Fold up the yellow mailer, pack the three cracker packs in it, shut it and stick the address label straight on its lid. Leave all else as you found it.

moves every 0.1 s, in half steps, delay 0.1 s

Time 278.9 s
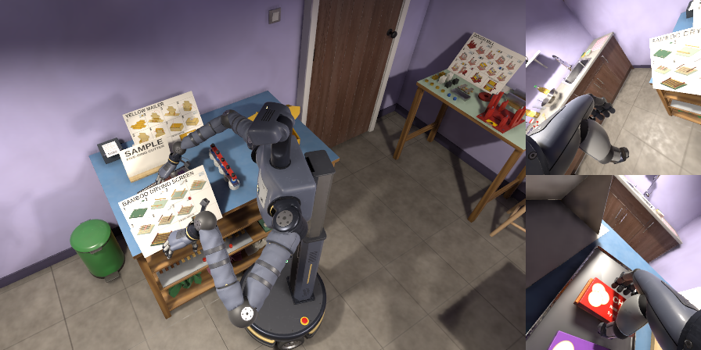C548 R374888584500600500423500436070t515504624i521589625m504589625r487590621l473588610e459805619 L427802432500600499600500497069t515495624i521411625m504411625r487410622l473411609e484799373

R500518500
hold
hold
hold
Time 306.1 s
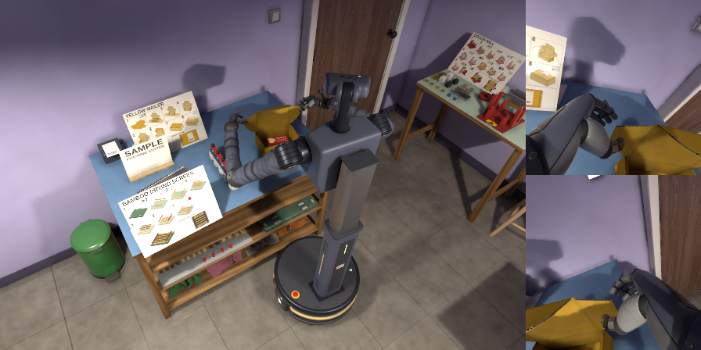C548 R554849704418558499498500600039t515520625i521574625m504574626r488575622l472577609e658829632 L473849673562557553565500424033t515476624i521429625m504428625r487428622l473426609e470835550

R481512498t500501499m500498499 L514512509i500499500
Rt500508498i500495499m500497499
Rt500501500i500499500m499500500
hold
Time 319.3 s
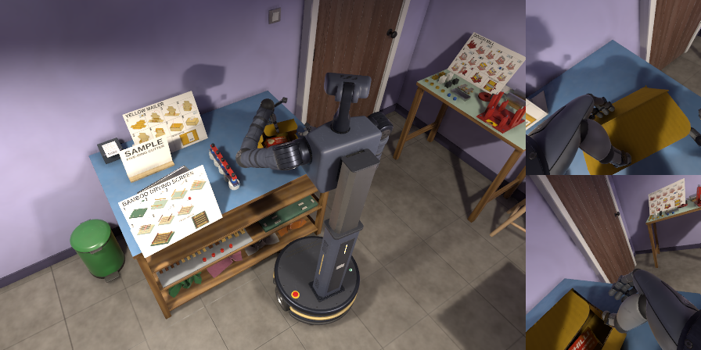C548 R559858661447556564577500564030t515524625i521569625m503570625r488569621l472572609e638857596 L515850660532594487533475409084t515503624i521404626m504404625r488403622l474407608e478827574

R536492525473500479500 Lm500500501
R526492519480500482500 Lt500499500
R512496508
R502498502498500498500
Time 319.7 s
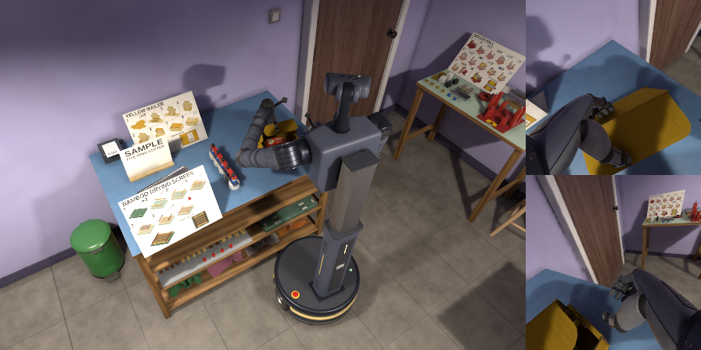C548 R564858665455571554577500564030t515524625i521569625m503570625r488569621l472572609e638856600 L515850660532594487533475409084t515503624i521404626m504404626r488403622l474407608e478827574

hold
R500500500
L500502500500500502500t500491500i500507500m500499500r500508500l499509502
L502504502503500505500t500487500i500511500r500512500l499513502
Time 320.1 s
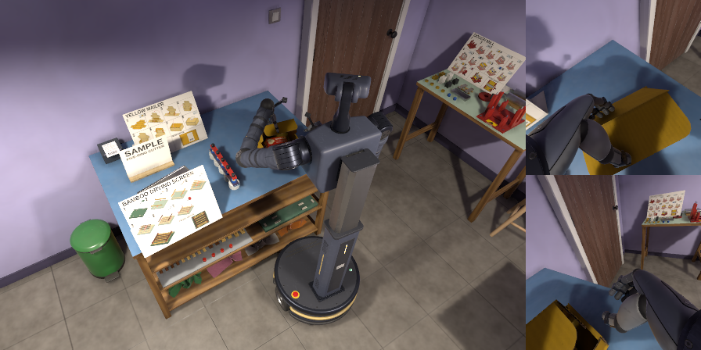C548 R565858665455571554577500564030t515524625i521569625m503570625r488569621l472572609e637855600 L515850660532594487533476409082t515502624i521406626m504404626r488404622l473409608e478827574

L505506503506500507500t500487500i500510500r500499500l499506501
L506506501507500507500t500488500i500510500l499499499
L506506501508500509500t500498500i500499500m500501500r500501500l499492499
L507506503506502509500t500496500i500501500m500502500r500500499
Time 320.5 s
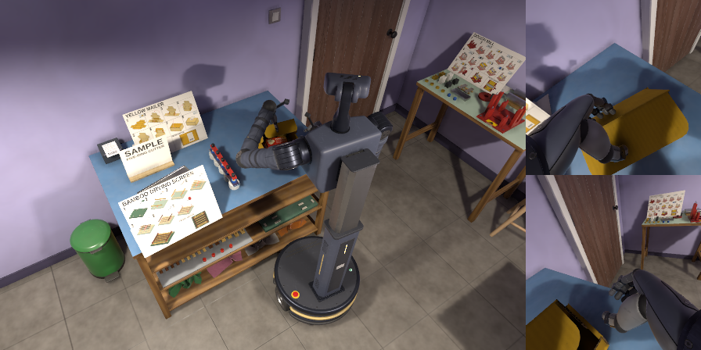C548 R564858665455571554577500564030t515524625i521569625m503570625r488569621l472572609e637855600 L516851661526596492535483408067t515490624i521414626m504403626r488405622l472413610e478828574

L507508503506502507500t500495500i500504500m500504500l500498500
L507508503507500507500t501495500r500501500l501502500
L505508503507500507500t502495500i500505500m500503500l501503500
L504508501507500507500t502495500i500505500m500503500l500503500
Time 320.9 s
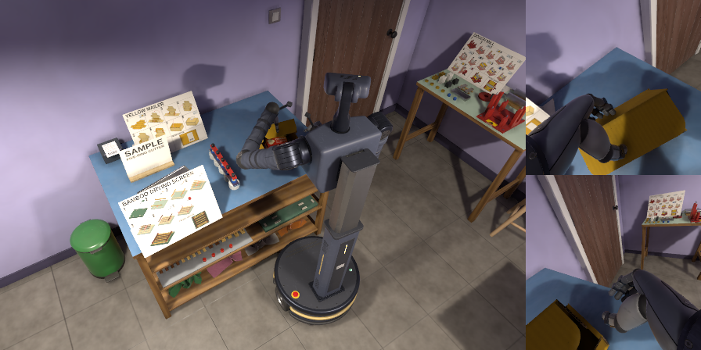C548 R564858665455571554577500564030t515524625i521569625m503570625r488569621l472572609e637855600 L516853662521598497535489407062t514489624i521416626m504407626r488408621l473413609e479829573

L502508502509500506500t502495500
L502508502509500504500t502494500i500504500m500502500r500501500l500502500
L502506502509500504500i500504500m500502500
L502508502511500504500t501494500i500504500l500502500
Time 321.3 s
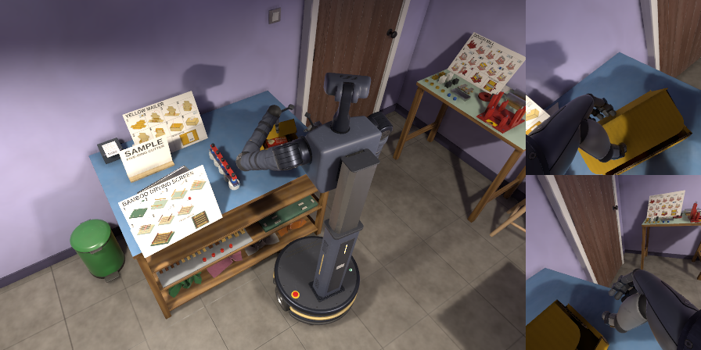C548 R564858665455571554577500564030t515524625i521569625m503570625r488569621l472572609e637855600 L516853663517599504535498406058t515487624i520418625m504410626r488410622l473416609e478830571

L500508502511500502500i500504500m500502500r500501500
L500508502511500502500t501494500i500504500m500502500l500502500
L502510500511500506500m500502500
L503514495516500507500t502494499i500504499m500502499r500501500l500502500
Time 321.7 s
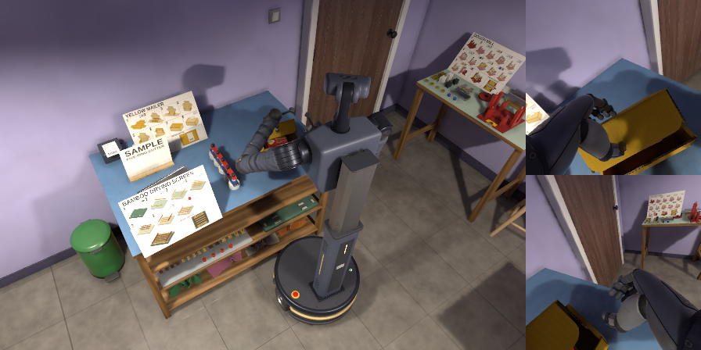C548 R564858665455571554577500564030t515524625i521569625m503570625r488569621l472572609e637855600 L516854663515598511535505407053t514484624i520421625m504412626r488410622l473418609e478832568

L504520489520500508500m500502499
L509528482526500509500t502495500i500504500m500502500l500502500e496526450
L510534478531500512500t501495500i500504500m500502500r500501500e498530439
L510538478533500512500e505536436
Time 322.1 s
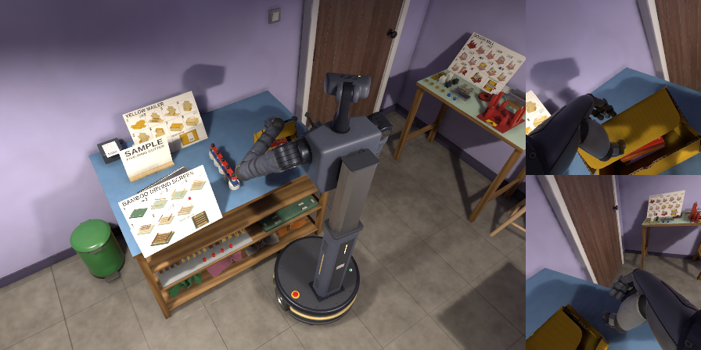C548 R565858665455571554577500564030t515524625i521569625m503570625r488569621l472572609e637855600 L517858661508596528534524409049t515482624i520422625m504414625r488411622l473420609e477836561

L508540480533500512500e513538436
L507542482533500512500e520536437
L505534487526500509500i500504500r500501500e519526451
L503520493
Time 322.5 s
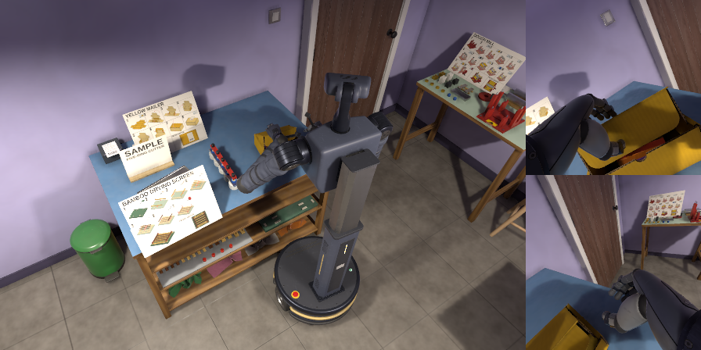C548 R565858665455571554577500564030t515524625i521569625m503570625r488569621l472572609e637855600 L519865657499585552531550419048t515482624i521422625m504415625r488412622l473420609e480845545

L500510500502500502500
Lr500501500
hold
hold
L500506500497496505500t501498500i500502500
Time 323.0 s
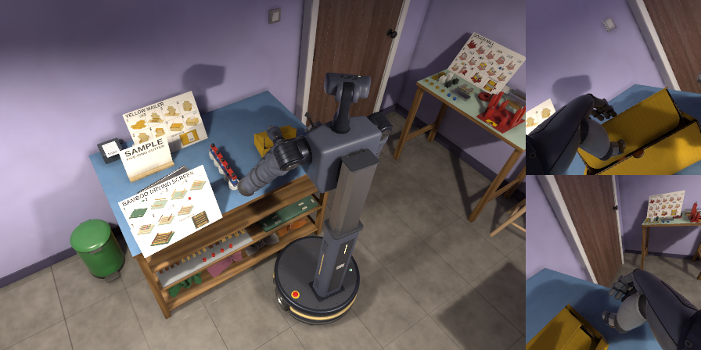C548 R565858665455571554577500564030t515524625i521569625m503570625r488569621l472572609e637855600 L519866657499584554530552420048t515482624i521422625m504415625r488413622l473420609e481845544

L502506498494492509500t500501500i500501500
L503506495492490512500t500502500i500499500m500498500r500498500l500498500
L501506494494490511500t500503500i500498500m500497500r500496500l500497500
L501506494494490511500t500503500i500497500m500495500r500495500l500497500
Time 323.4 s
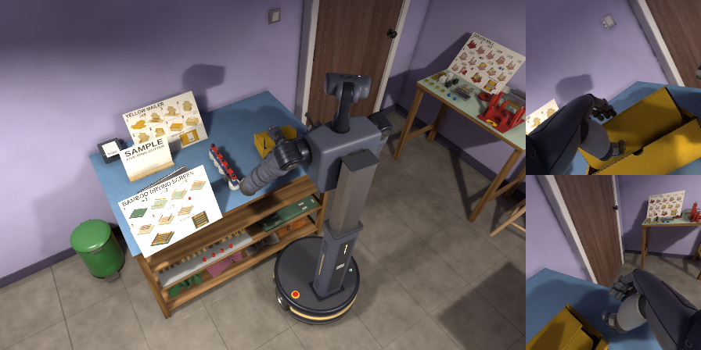C548 R565858665455571554577500564030t515524625i521569625m503570625r488569621l472572609e637855600 L519866656490586550531551420052t515484624i521419625m504414625r488412622l473419609e484847546

L500506492494492511500t500510500i500493500m500492500r500492500l500492499
L500506492493494507500t500518500i500486500m500488501r500490500l499487498
L502506491495496503500t500514500i500487499m500493500r500493500
L502506491i500490499m500499500r500499500
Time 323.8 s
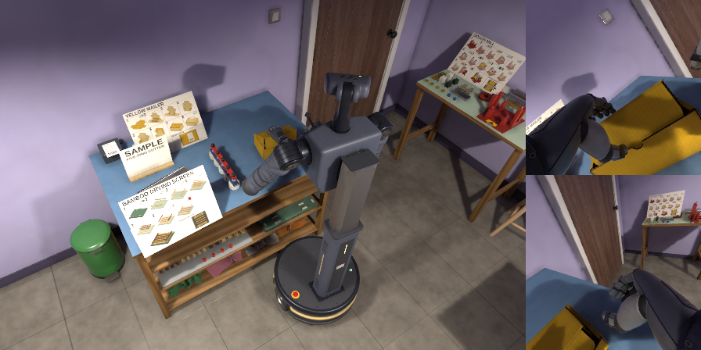C548 R565858665455571554577500564030t515524625i521569625m503570625r488569621l472572609e637855600 L519867654482587546532549419077t515497625i521407626m504404626r488402622l472408608e486848547

L504506491498500500500t500501500i500499500m500503500r500504500
L504506489498500498500i500503501
L504508489495500497500m500503500
L505516485489500496500i500504501m500504500
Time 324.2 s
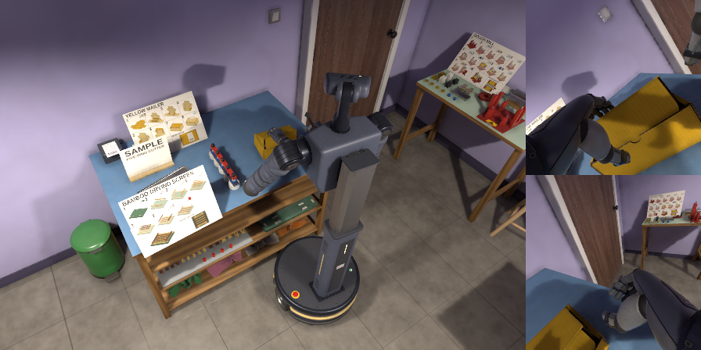C548 R564858665455571554577500564030t515524625i521569625m503570625r488569621l472572609e637855600 L520868652482587545532548419083t515501625i521402625m504403625r488404622l472405607e487848546

L507524482485500495500i500504500
L507528482484500493500i500505500m500505500
L505532487484500493500e498498502
L502532491489500496500
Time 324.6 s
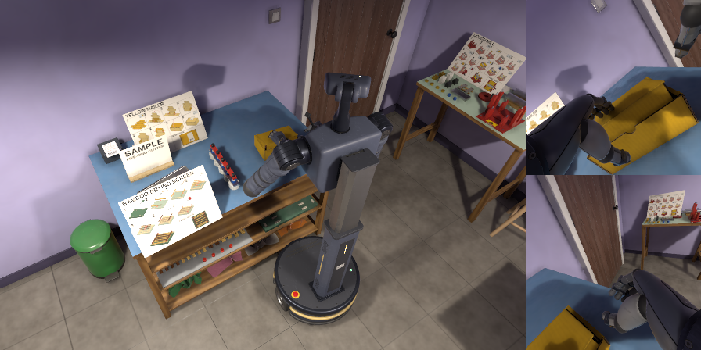C548 R565858665455571554577500564030t515524625i521569625m503570625r488569621l472572609e637855600 L521872648486592537534540415081t515501625i521405625m504404625r488405622l472405607e487849545

L501526496494500499500m500504500
L500516498
hold
Lm500505501
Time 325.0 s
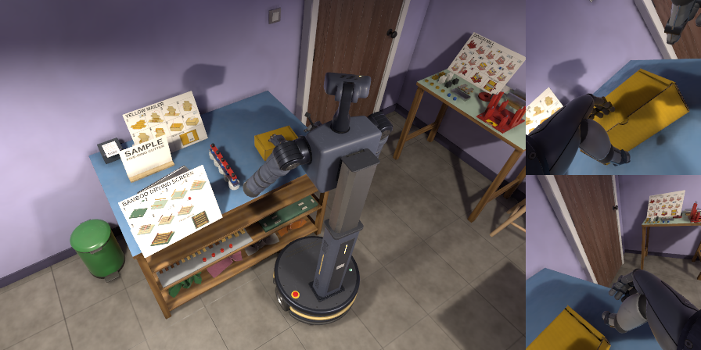C548 R565858665455571554577500564030t515524625i521569625m503570625r488569621l472572609e637855600 L522877647487594532534535413080t515501625i521407625m504404625r488405622l472405607e487848545

Li500500501
R500494500t500496500i500504501m501504500r500504500l500504500 L500496500t500497500i500506501m500507501r500504500l500509502
R500456500t500487500i500512501m501512500r500513500l501510500 L500462500t500489500i500512500m500513500r500512500l500519502
R500420500500498498500t500480500i500520500m500517500r500518501l500519499 L498420498498500498500i500510500
R502424502498488492500t500479500i500521500m500518501r500517501l500519497e473498518 L484402493495502497500t500490500i500509500m500512500r500512500l500511500e472478524
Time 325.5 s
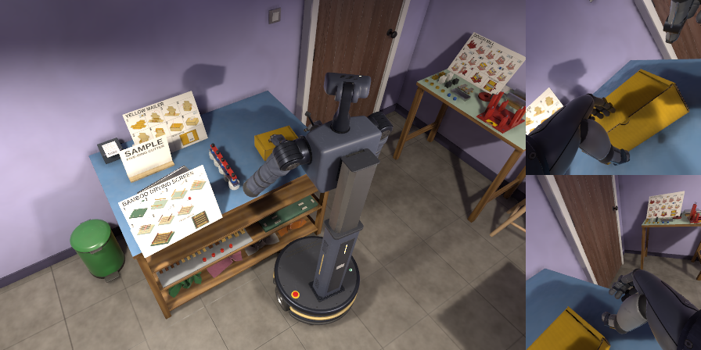C548 R565851665455571554577500564045t515517625i521577626m504577625r487577621l473579610e634855602 L522872647487594532534534413065t515494625i521415626m504414626r488412622l472419609e486848547

R507444505499478486500m500514500r500514500e494494520 L470408484491506498500t500491500i500511500m500512500r500512500e457470519
R509456506499472484500l500505498 L458414474487508497500t500490500m500507500r500511500e449464510
R509462506498470482500 L453416469485508495500t500491500m500505500r500505500e446458505
R511464506498470480500 L450418467485510495500t500498499i500503499r500503500e446454505
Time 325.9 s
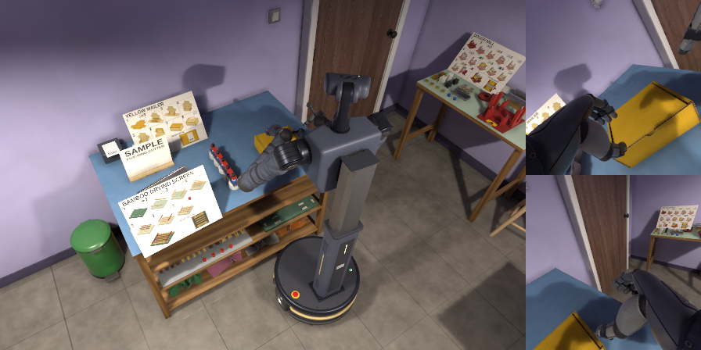C548 R566839665454576545564494576079t515500625i521594626m504594625r487594622l473593608e635852608 L515852642491596525531527409042t515483625i521427626m504426625r488426622l472425609e476840550

R511462506496470480500 L448420468485510497500t501493498i500506498m500505499
R509462506496468482500 L446420466483510497500t500498500i500502500m500501500
R509462506498468482500 L446418466483510495500t501491499i500504500m500502499
R509462506498470482500 L448418468483510495500t500500501i500498501m500499500
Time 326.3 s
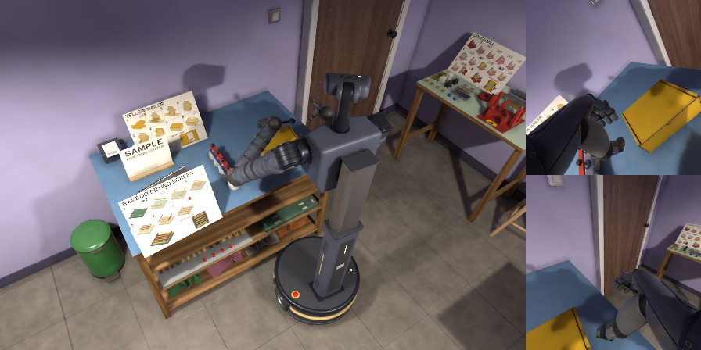C548 R568831666456584533543487589080t515499625i521595626m504594625r487595622l472595607e639847617 L504835634495599514525515404033t515477624i521431625m504429625r488428622l472425609e465830551

R509462506498470482500 L448420468485510495500t500502500i500497500
R509464506498470480500e521460551 L448420468485510495500e460440504
R509464504496470480500e521456551 L453426469485508495500e453426498
R509462504496470482500e513460542 L472452481489504498500e467446497
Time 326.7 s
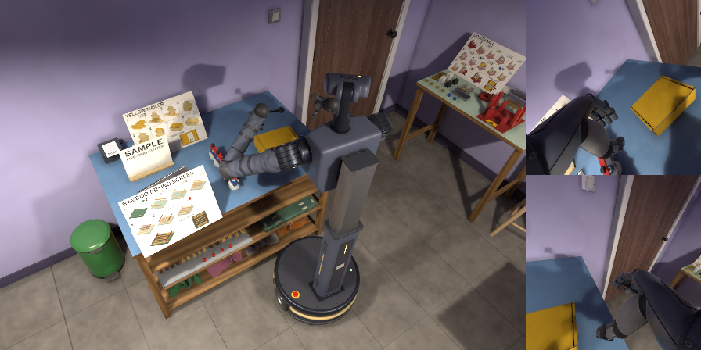C548 R571824667463590522519484597080t515499625i521595626m504594625r487595622l472595607e642839627 L493817627499600503518503402035t515478624i521428625m504428625r488428622l472425609e456816551

R509462506496470482500 L491484494496502499500e487480497
R509464506498468482500
R507464507498468482500e514454538
R507462505496470482500e523440544
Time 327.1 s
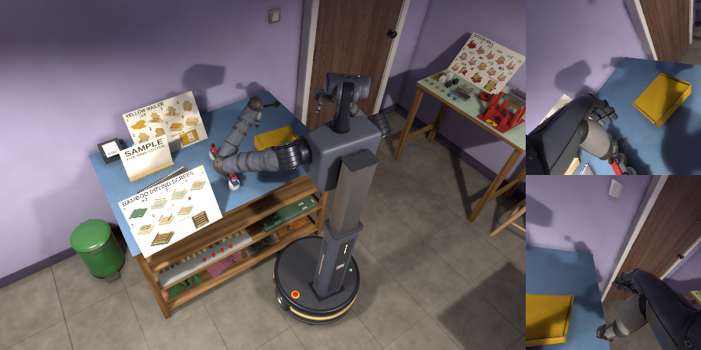C548 R573817668470595513497485599080t515499625i521595626m504594625r487595622l472595607e643833633 L490813625500600500516500401035t515479624i521428625m504428625r488428622l472425609e454813550

R509462504496470480500e527436543 L500500500
R509464504498470482500e526436536
R507464505498470482500e525436532
R507464505496470482500e520436529
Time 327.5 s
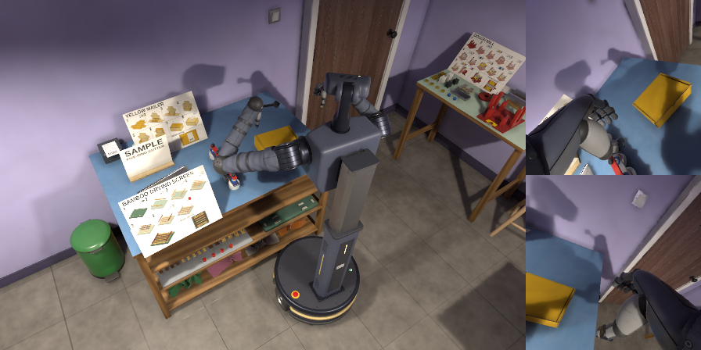C548 R575808669484599505470490595080t515499625i521595626m504594625r487595622l472595607e650816644 L490813625500600500516500401035t515479624i521428625m504428625r488428622l472425609e454813550

R507462505496470482500e520436527
R507462505496468482500e519438523
R507466503498472482500e512444518
R504480501500482490500e506466509
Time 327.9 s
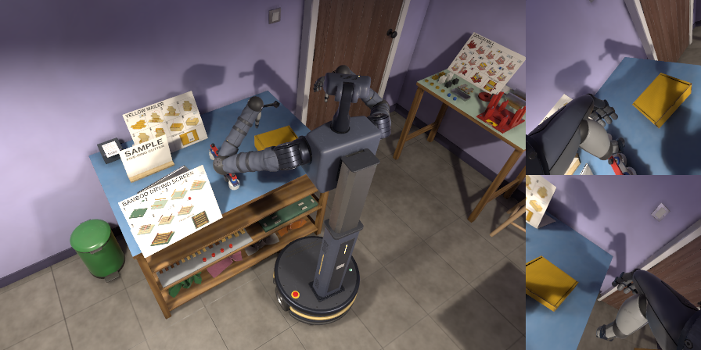C548 R577801669495600501450497586080t515499625i521595626m504594625r487595622l472595607e653806648 L490813625500600500516500401035t515479624i521428625m504428625r488428622l472425609e454814550

hold
R502500500
hold
R500500500
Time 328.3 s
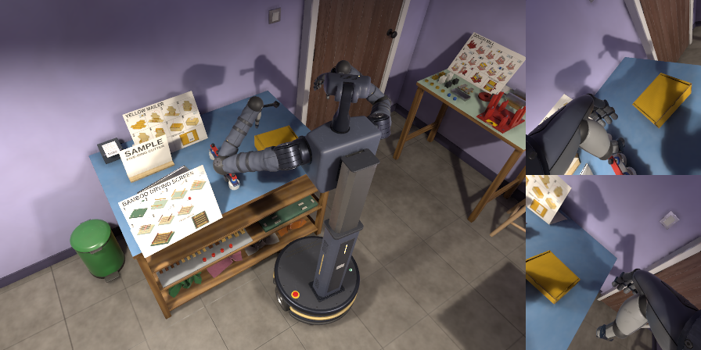C548 R578798670500600501443499582080t515499625i521595626m504594625r487595622l472595607e654801649 L490813625500600500516500401035t515479624i521428625m504428625r488428622l472425609e454813550

B500500503
B499500507
B497500513
B496500518
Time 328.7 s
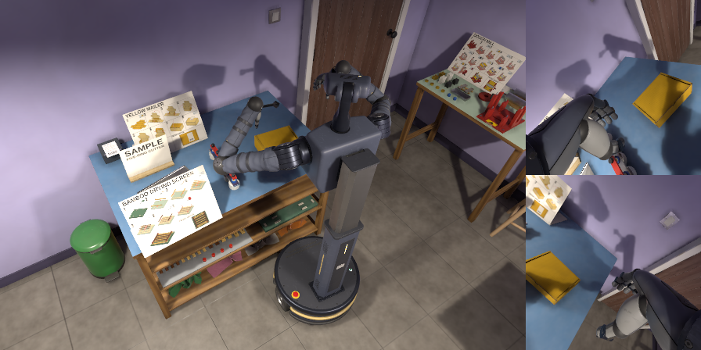C548 R576798669500600501442499582080t515499625i521595626m504594625r487595622l472595607e652802650 L489813624500600500517500402035t515479624i521428625m504428625r488428622l472425609e454813547

B496500523
B495500528
R498500500 L498500498 B493500533
B492500538
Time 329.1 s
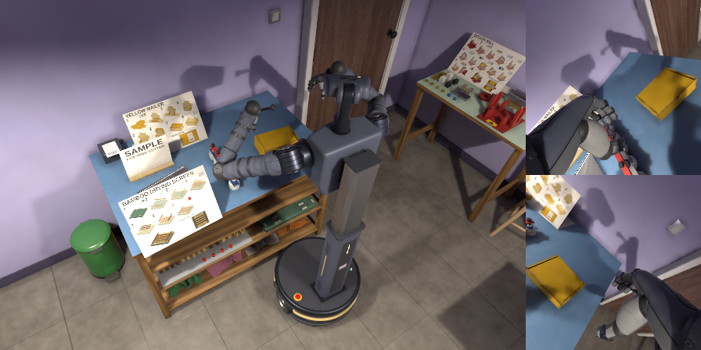C548 R567798666500600501436499577080t515499625i521595626m504594625r487595622l472595607e643802653 L484813614500600500525500403035t515479624i521428625m504428625r488428622l472425609e455813535

B492500542
B491500546
B490500551
B489499555
